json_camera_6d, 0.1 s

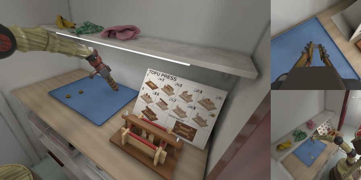R -140 -15 904, 44 70 57, 42 40 -81, 21. Base. Camera 554, 6 -85 -52
{"arm": {"position": [-0.140, -0.015, 0.904], "rotation": [0.793, -0.597, 0.122, 0.424, 0.396, -0.815], "gripper": 0.021}, "base": [0.000, 0.000, 0.000]}

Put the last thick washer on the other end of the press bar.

{"arm": {"position": [-0.102, 0.000, 0.851], "rotation": [0.788, -0.605, 0.111, 0.414, 0.387, -0.824], "gripper": 0.000}, "base": [0.000, 0.000, 0.000]}
